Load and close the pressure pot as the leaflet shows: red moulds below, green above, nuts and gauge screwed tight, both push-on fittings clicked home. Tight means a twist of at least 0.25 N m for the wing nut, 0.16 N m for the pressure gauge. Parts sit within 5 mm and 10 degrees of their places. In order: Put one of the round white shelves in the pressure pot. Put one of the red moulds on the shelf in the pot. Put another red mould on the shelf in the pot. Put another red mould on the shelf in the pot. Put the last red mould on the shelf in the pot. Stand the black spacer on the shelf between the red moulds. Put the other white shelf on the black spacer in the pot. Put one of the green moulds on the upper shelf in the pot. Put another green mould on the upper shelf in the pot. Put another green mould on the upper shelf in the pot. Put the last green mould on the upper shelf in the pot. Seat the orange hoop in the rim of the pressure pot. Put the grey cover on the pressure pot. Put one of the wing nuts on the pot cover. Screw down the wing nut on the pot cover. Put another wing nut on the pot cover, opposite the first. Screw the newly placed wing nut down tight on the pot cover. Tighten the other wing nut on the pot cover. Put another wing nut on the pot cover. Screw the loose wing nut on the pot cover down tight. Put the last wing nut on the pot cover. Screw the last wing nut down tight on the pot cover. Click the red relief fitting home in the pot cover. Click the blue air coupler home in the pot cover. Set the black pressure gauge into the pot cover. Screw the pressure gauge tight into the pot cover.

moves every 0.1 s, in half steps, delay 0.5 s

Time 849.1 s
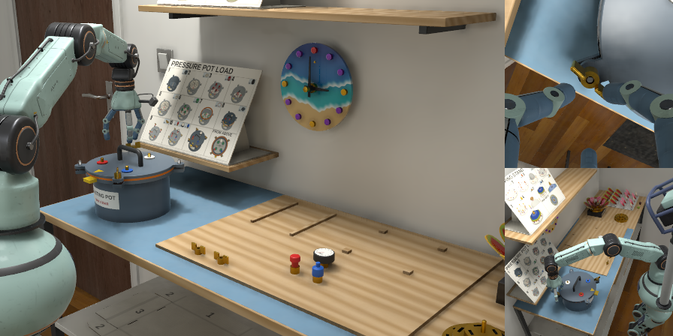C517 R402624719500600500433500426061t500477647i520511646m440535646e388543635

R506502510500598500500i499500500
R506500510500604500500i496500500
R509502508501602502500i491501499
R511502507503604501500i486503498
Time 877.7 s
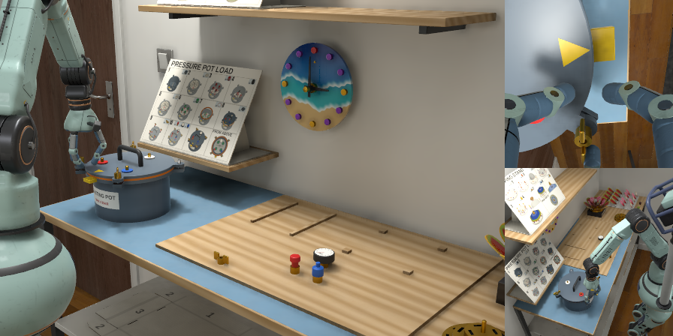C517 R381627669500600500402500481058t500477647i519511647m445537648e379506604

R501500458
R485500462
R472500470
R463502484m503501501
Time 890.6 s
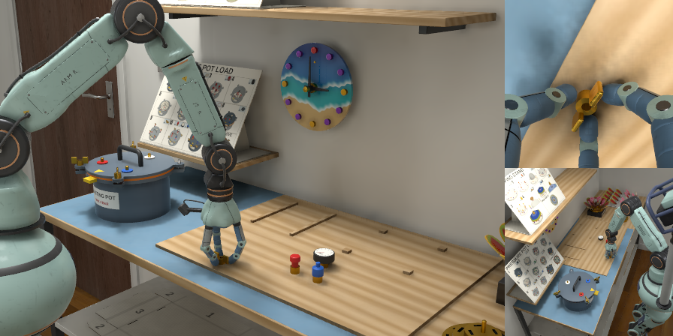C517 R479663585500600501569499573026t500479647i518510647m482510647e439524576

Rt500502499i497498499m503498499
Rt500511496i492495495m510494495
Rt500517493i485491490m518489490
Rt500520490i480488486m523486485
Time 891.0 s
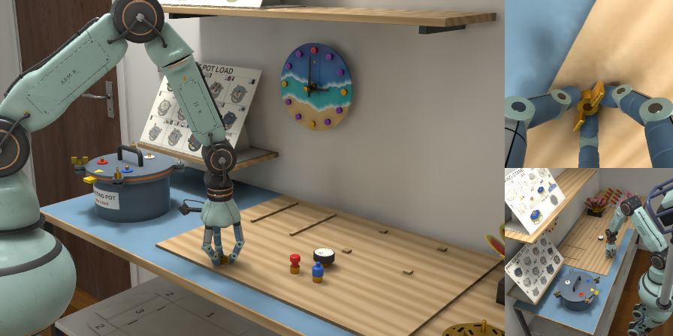C517 R479663585500600501569499573017t500483648i514508648m486508648e439524576

Rt500518491
hold
Rt500516492i483490489m519487488
Rt500517491i481489488m521485486
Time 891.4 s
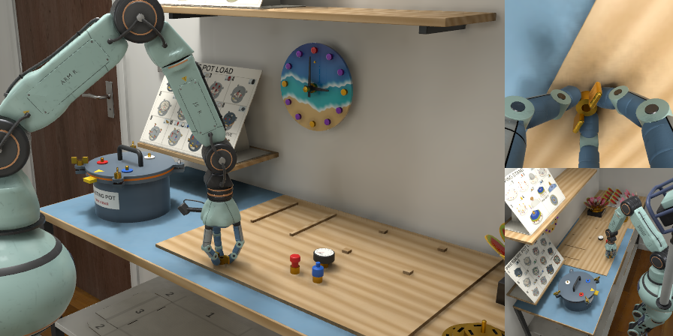C517 R479663585500600501569499573014t500484647i511507647m487508647e439524576

R500502500
hold
Ri481490488
hold
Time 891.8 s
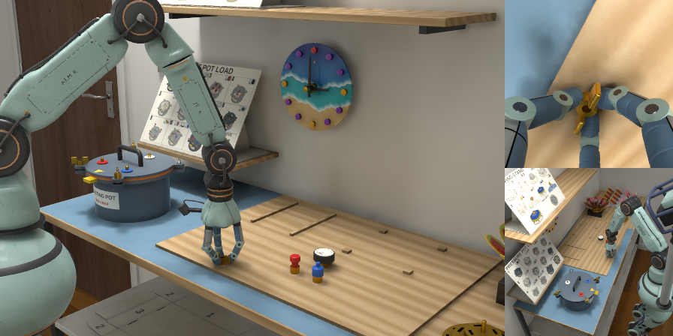C517 R479663585500600500569500573013t500485647i511506646m488508647e439524576

R500500500
R498484501500496500500
R496464509500490500500
R485450538500470500500
R475448569498448501500m520484486
R472452585498436501500
R470460586500430500500
R471464583501428502500
R472466576499430503500
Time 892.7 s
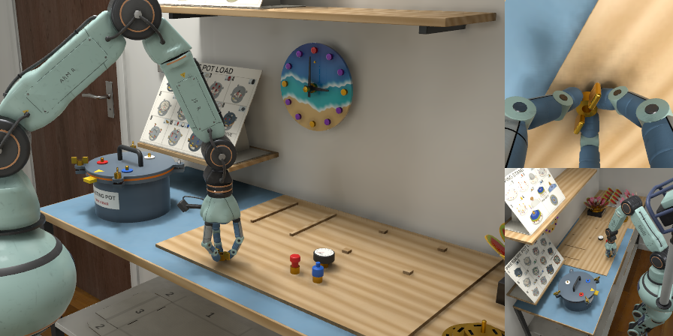C517 R479660586500600500566499575012t500485647i511506646m487508647e437521575

R473468575500430500500
R475472574500428500500
R474472572501428502500
R475472569501430502500
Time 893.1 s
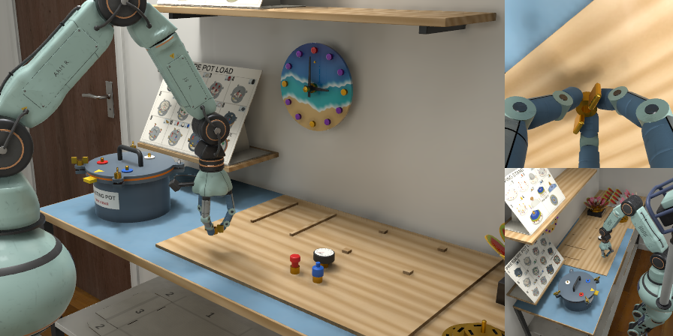C517 R473650603500600500526500596012t500485647i510506646m487508647e428515582

R477472568501430502500
R477472568501428502500
R475472569501428502500
R475472569500430500500
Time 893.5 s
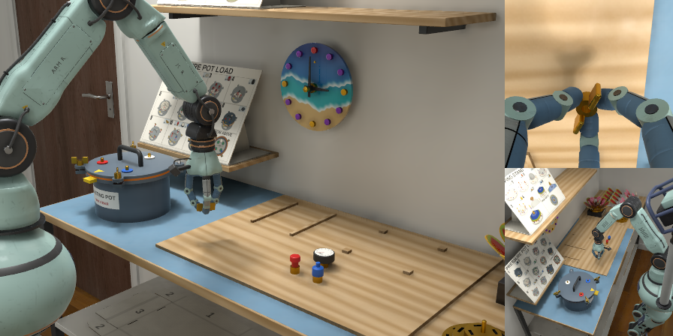C517 R467643619500600499473501596012t500485647i510506646m487508647e421513588

R473472570500430500500t499518491i481491489m520483486
R474472572501428502500
R475472574501430502500
R473470578501430502500
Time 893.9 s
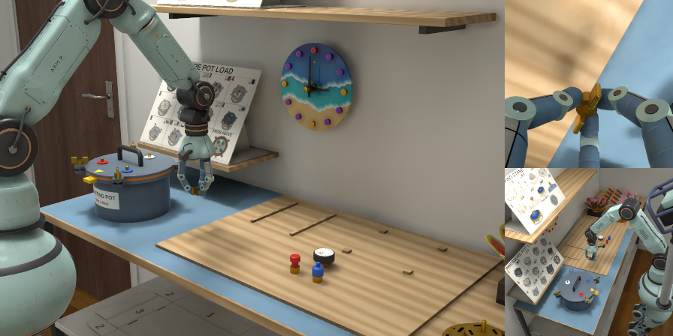C517 R462636635499600499427500568012t500485647i510506646m487508647e416512593

R469470584501428502500
R468470585501430502500
R471476579501440502500t499518491i483490489m522484485
R476482571501450502500
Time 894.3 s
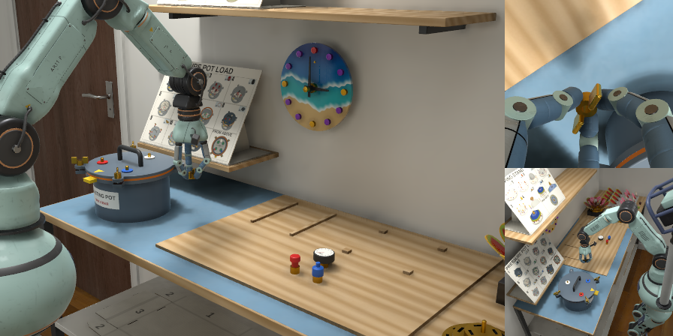C517 R456630650499600499402499521012t500485647i510507646m486507647e412513599

R483494551501466502500
R489504529502482499500
R495504512502492499500
hold
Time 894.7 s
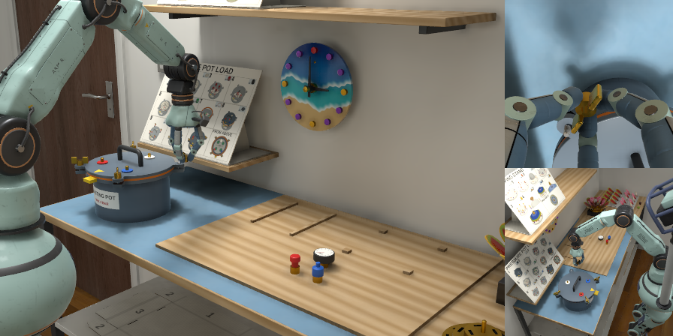C517 R450624668499600498405498468012t500485647i509507646m486507647e409517606

R500500500t499518490i484490489
Rt499518490
R500502500t499518491i484490490
R499506498505506502500t499518491m522485484
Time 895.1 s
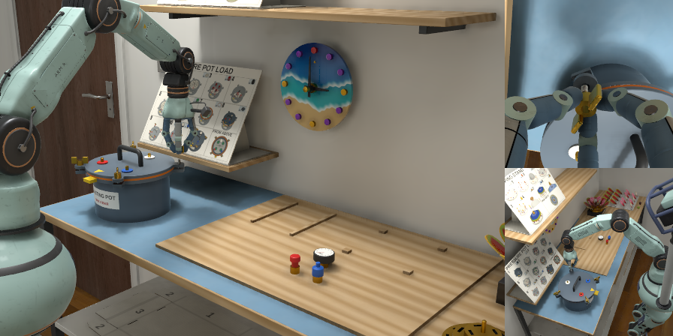C517 R446622679499600498418498443012t500485647i509507646m486507647e408521612

R498512497508514502500t499518490
R499514498505520502500t499518490
R498514501503524501500t499518491i484490490
R498514501500528500500t499518491
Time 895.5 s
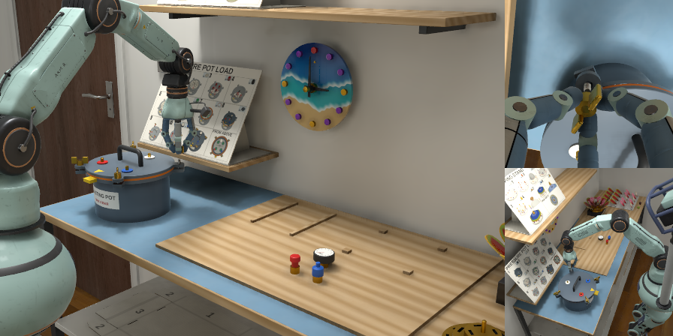C517 R445622680499600499418498443012t500485647i509507646m486507647e408522612

R498510501500530500500t498518491
R498508501500534500500t498518490
R499508498500538500500t498518490
R499506498500526500500t498518490i484491490
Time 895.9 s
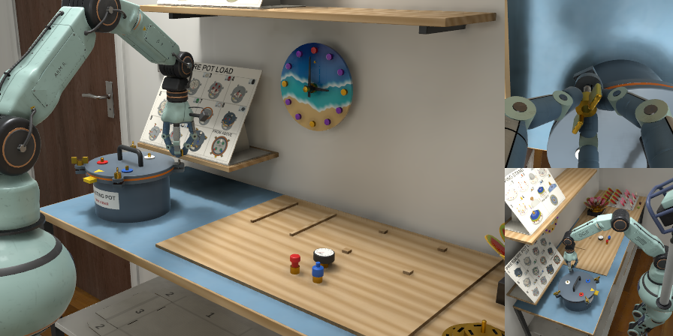C517 R445625680498600503412499452012t500485647i510507646m487507647e408521611

R498502501500510500500t498518490
Rt498518490
Rt498518490i485491490
R500500500500504500500t498518491
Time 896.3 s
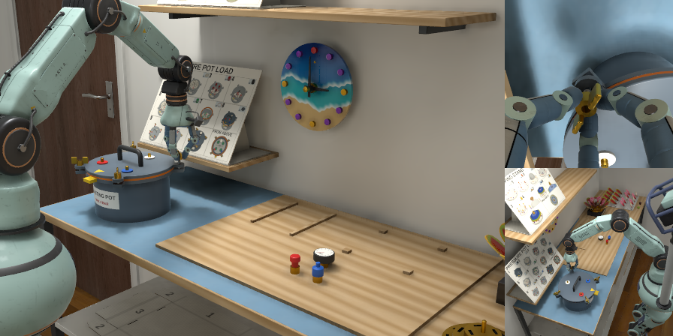C517 R445627680499600503403499475012t500485647i510506646m487507647e408521612

R498502501500530500500t498518491
R498506501500556500500t498518491i485491491
R498506501500548500500t498518491
R498506501500532500500t498518490
R498504501500542500500t498518490
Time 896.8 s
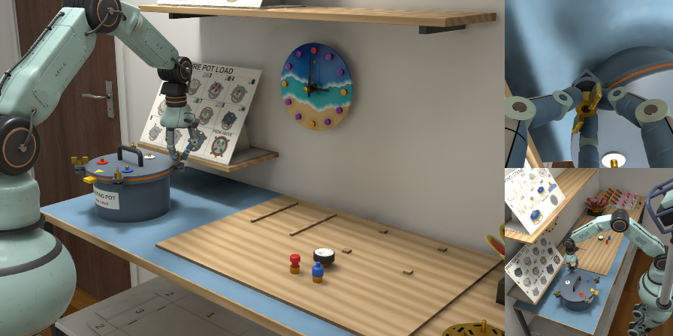C517 R445628680499600503401499483012t500485647i510507647m487507647e408522612

R497502502500558500500t498519490m521484485
R497502502500566500500t498518490i484493491
R498502504500564500500t498519490m520483485
R497502502500542500500t498519490
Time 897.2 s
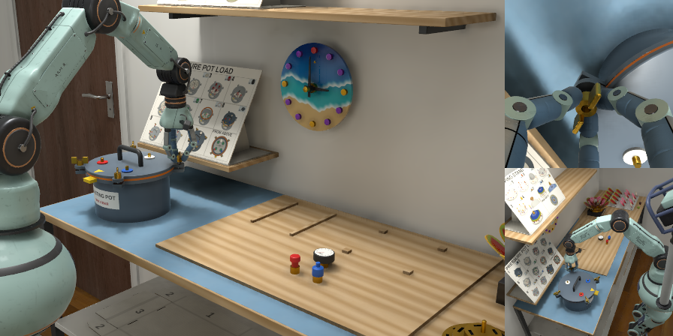C517 R445628680500600503401499512012t500485647i510506646m487507647e408522612

R498502501t498519490
Rt498519490
Rt498519490
Rt500501497i503502499m504496496
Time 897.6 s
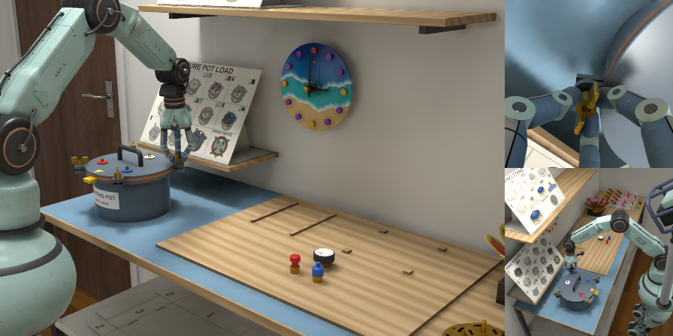C517 R444629680501600503413500549012t500485647i511505646m488508647e407522612

Rt500495499i504502500m496502500
Rt500495499i504503500m490506504
Rt500494498i504503499m490506503
Rt500493499i505503500m490506503
Rt500497501i505503501m490506503
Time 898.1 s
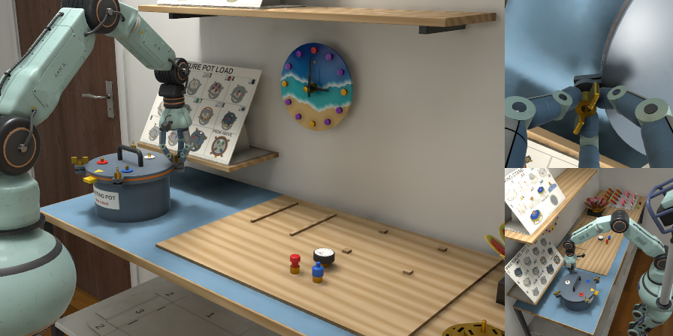C517 R444629680502600502424500564012t500484647i511506646m488508647e407522613

Rt500500502m490505502
Rm491505501
Ri501501500m493504500
Rt500501500m493504500
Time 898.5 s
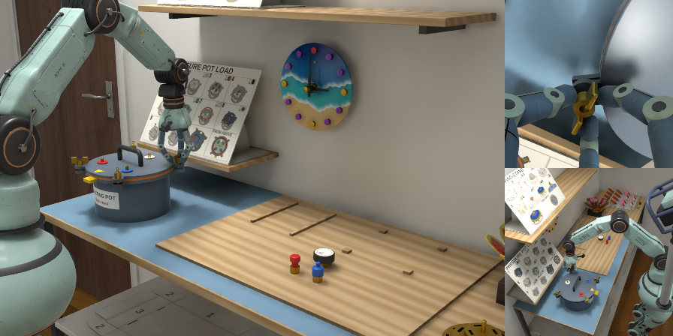C517 R444629680502600502423500564027t500478645i515508646m479513649e407522613

Rm493504500
Rm493504499
Rm493504499
Rm499500500
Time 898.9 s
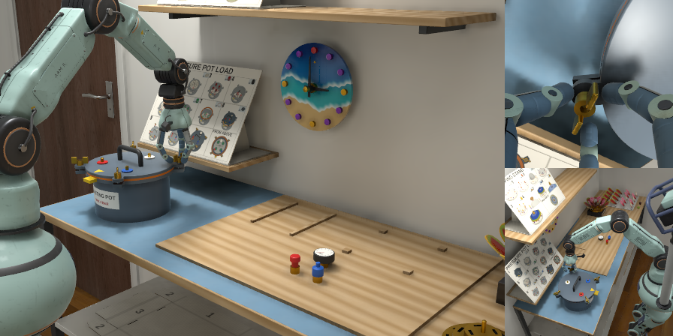C517 R444629680502600503423500564039t500476647i519511647m468518651e407522613

R497494495498500504500m498501500
R493488483496500505500
R484492456
R482496432
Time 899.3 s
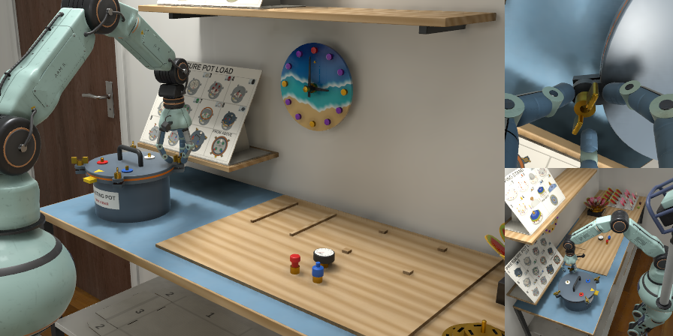C517 R444629680502600503423500564045t500477647i520511647m461523651e407522613

R502498446m499501500
R526500476
R535502480m498499500
R532500471m498499500
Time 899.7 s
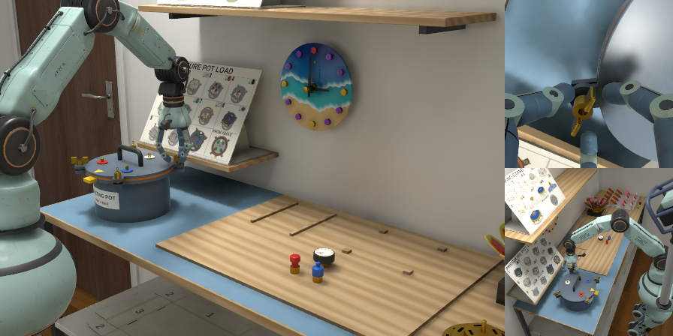C517 R443628678500600501423500564047t500477647i520511647m458524651e407521612

R519500461m498499500
R505500456m498499500
R485500461m502499500
R470500471
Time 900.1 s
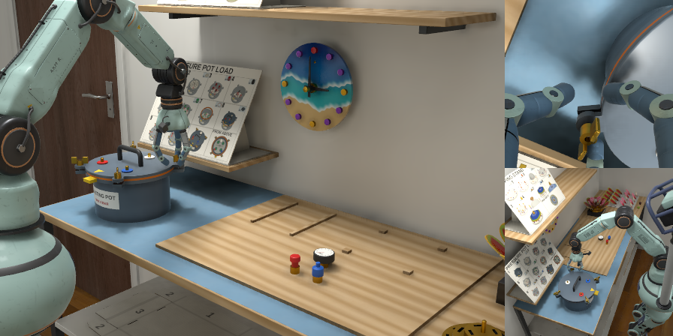C517 R444627669500600501423499564054t500477647i520511647m455538650e406516606

R462500485
R459502500
R459502516m510507501
R467502530m503504500
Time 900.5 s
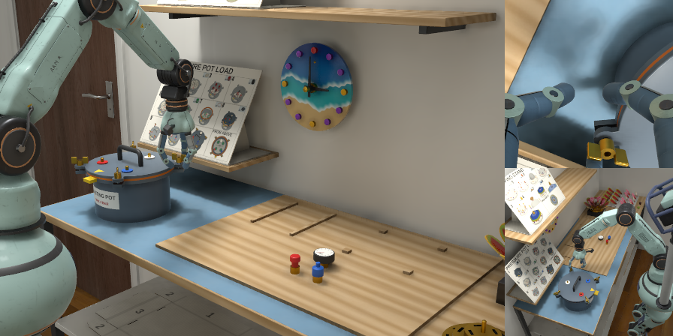C517 R447627661500600501423499564065t500477647i520511647m438542647e407514603

R483500539
R502500540
R518500536
R527502528
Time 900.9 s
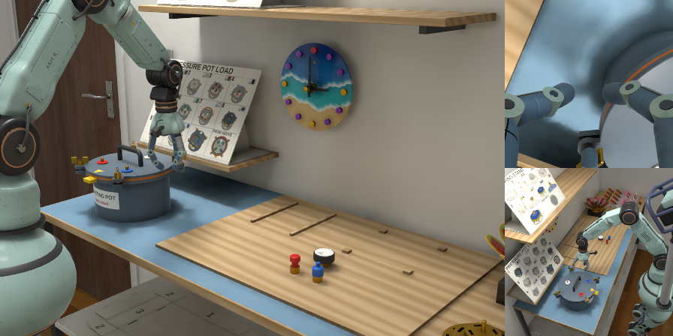C517 R440627659500600501424500565061t500477647i520511647m442537648e404510600

R536502514m498500500
R538500499
R537500484
R527502471
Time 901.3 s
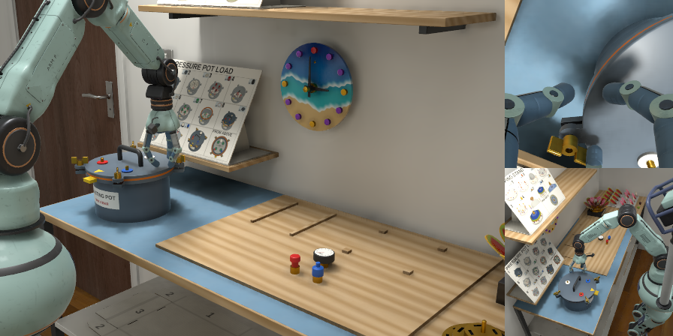C517 R437627667500600500423500564060t500477647i520511647m445539649e403512604

R512500464
R498500460
R484500463m503498501
R472500470
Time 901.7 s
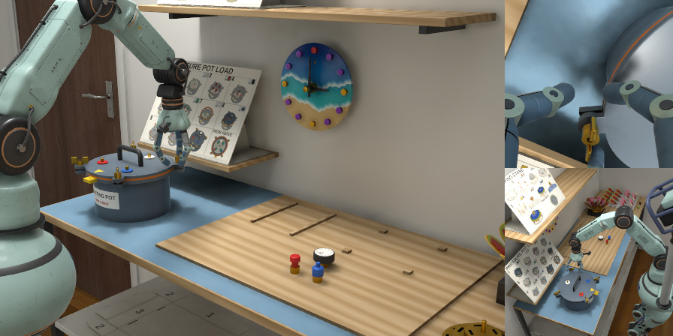C517 R445628669500600501423499564062t500477647i520511647m444542648e406516607

R461500483
R455502498
R457502517
R464504530m505508500
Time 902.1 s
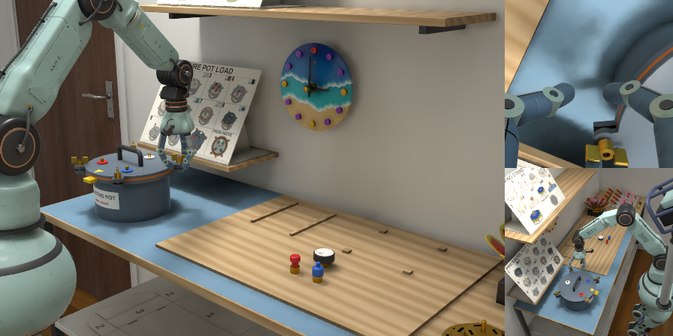C517 R447628661500600501423499564067t500477647i520511647m435543646e408514603

R482502540498496501500
R499500539
R515500535m496502499
R527500528
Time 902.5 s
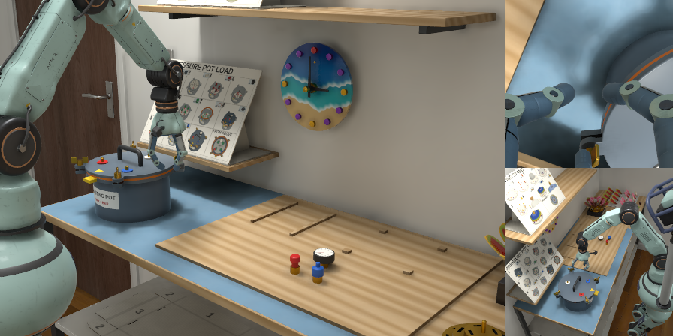C517 R440628659500600501425499566062t500477647i520511647m437533648e404510600

R537500513m498500500
R539500496
R534502483
R525502472
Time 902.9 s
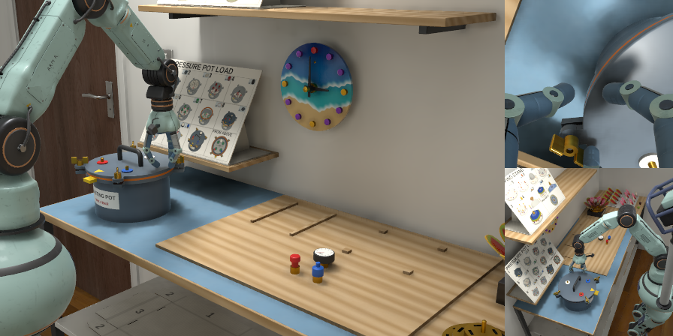C517 R437628667500600500424500565061t500477647i520511647m442537649e403513604

R512500464
R498500460m500498500
R485500465
R473500472
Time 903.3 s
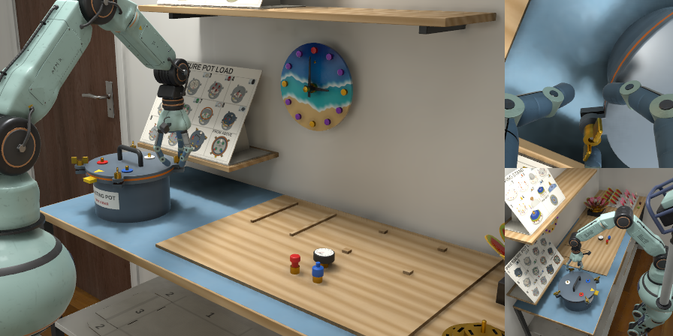C517 R445628668500600500423499564062t500477647i520511647m442540648e407516607

R462500485
R456500500
R457502517m505504501
R465502531
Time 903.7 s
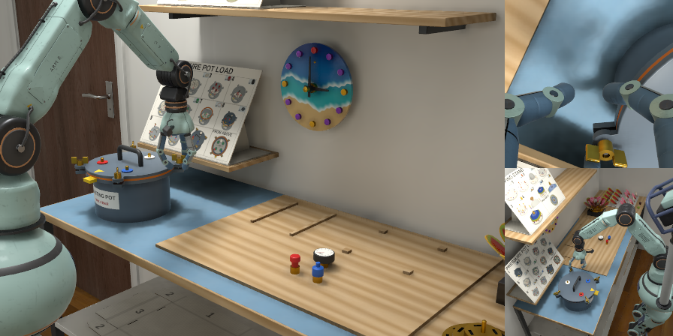C517 R447628661500600501423499564066t500477647i520511647m435541647e408514603

R482502540
R500502541
R516502537
R529500527m497501499
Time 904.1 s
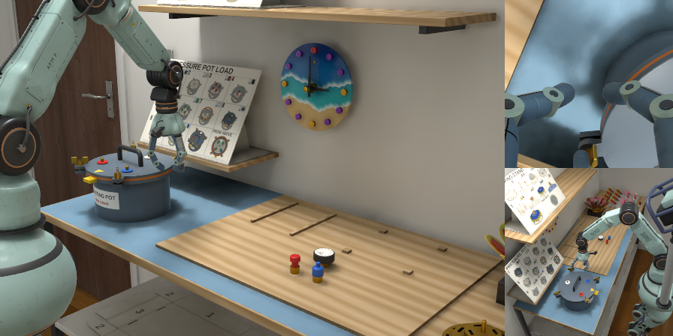C517 R440628659500600501425500566063t500477647i520511647m435530648e404511601

R537500513
R537500497
R534500483
R527500471
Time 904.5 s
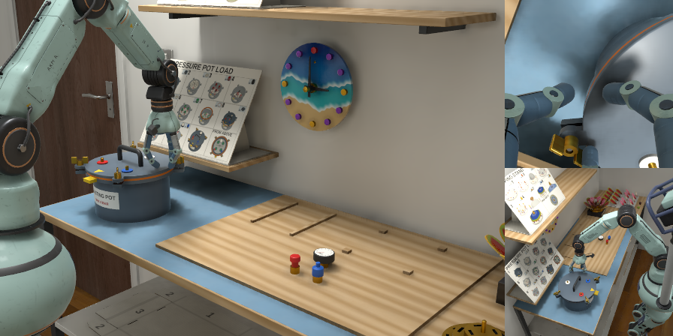C517 R437628667500600500424500565061t500477647i520511647m441536649e403513605

R513500463m499499500
R498500460
R482500464
R472500475
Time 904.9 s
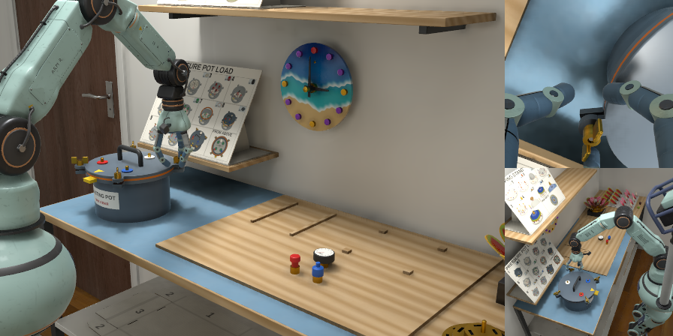C517 R445628668500600500423499564062t500477647i520511647m441538648e407516607

R463500487
R457500501m504500501
R460502518
R467502530
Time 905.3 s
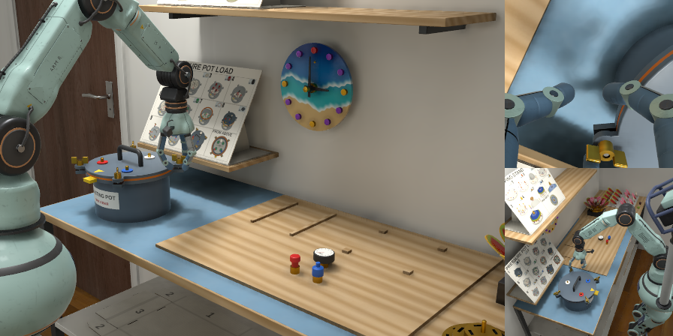C517 R447628661500600501423499564066t500477647i520511647m435540647e408514603

R482504540m502512500
R500504544
R517502539m497504499
R529500534
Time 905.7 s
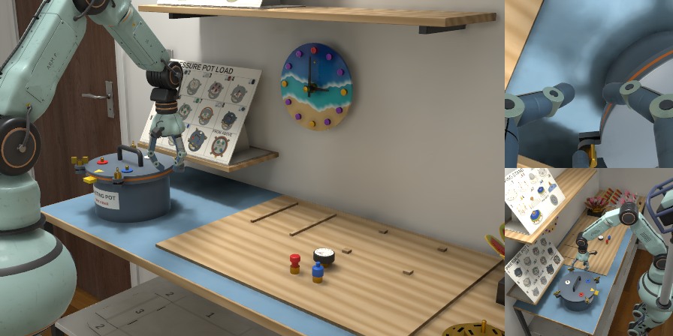C517 R440628659500600501425500566063t500477647i520511647m432527647e404511601

R532502540
R528502553
R522502568
R517500571
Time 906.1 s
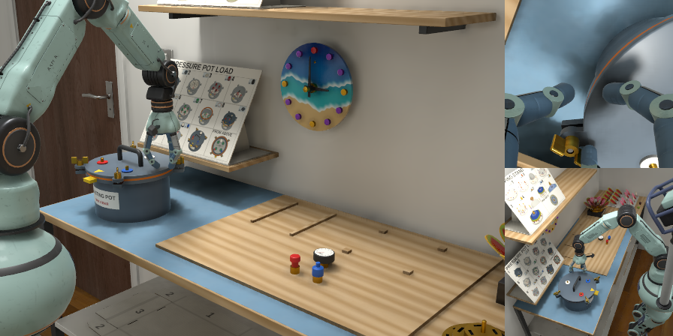C517 R438629667500600500424500565060t500477647i520511647m442535649e403513605

R509500543
R502500512
hold
hold
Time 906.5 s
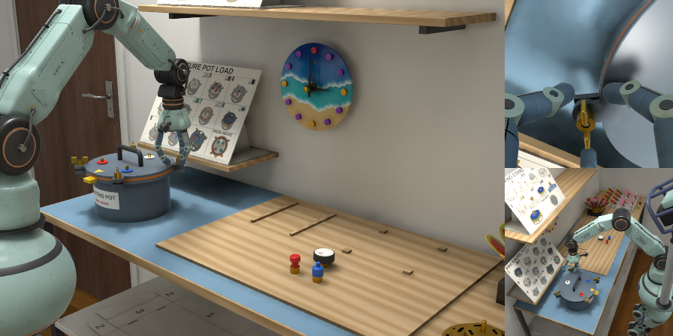C517 R444629677500600500423500564062t500477647i520511647m439535648e407519610

R506500499500542500500
R513500495500584500500
R513500490500600500500
R510500490500602500500
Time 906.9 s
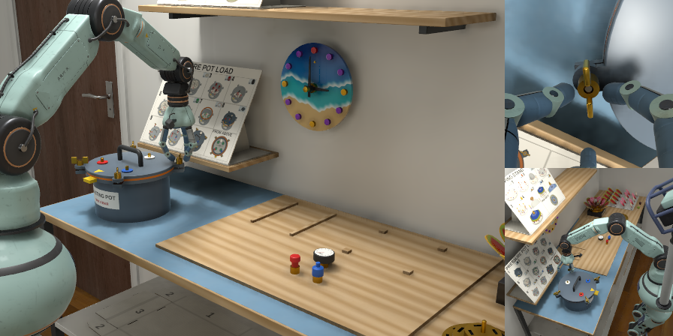C517 R446629684500600500423500564062t500477647i520511647m438535648e409526616

R507500489500602500500
R506500490500600500500
R503500489502602499500
R503500489502600499500i495501499
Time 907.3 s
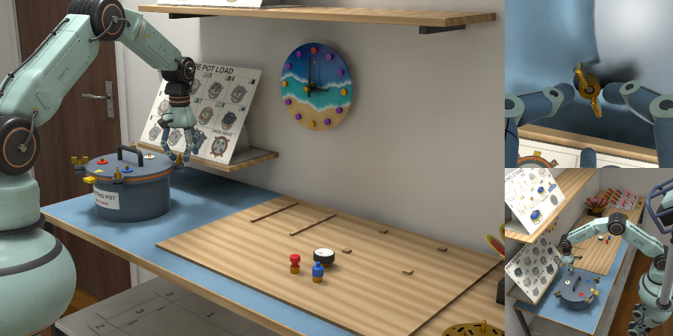C517 R447629683500600500454500589062t500477647i520511647m438535648e409526616

R500500488500602500500i492502498
R498502488500602500500i490502498
R496502489500602500500i488503497
R496500489500604500500i488503497
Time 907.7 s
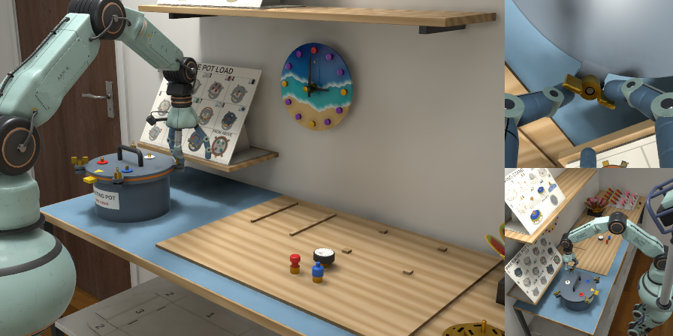C517 R449629681500600500528500596064t500477647i523511647m438535648e410526615

R494500490500602500500
R490500490500602500500i492502498
R491500492500600500500i494502498
R489500493500602500500i494501498
